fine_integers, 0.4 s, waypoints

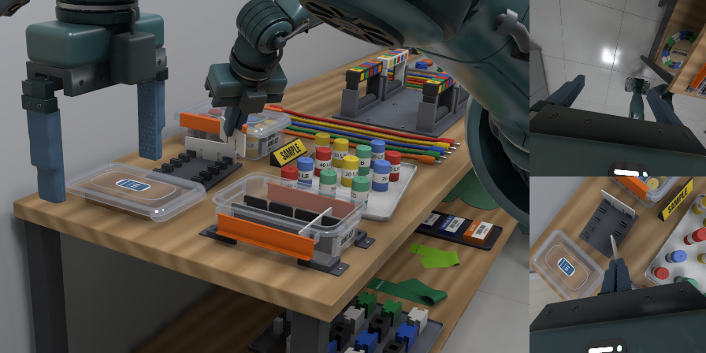R 584 -116 873, 42 -30 -86, -59 -81 0, 2. L 396 380 1000, 0 0 -100, 0 -100 0, 110. Base. Camera 3 802 1213, 46 -81 -36, -86 -50 4
58430,-11621,87266,27449,-8890,7547,172,39650,38038,100026,-31413,-19,-1,11000,0,0,0

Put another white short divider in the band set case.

50676,-7590,86676,23581,-14810,6341,0,39650,38022,100034,-31416,-21,-5,11000,-10,-13,0
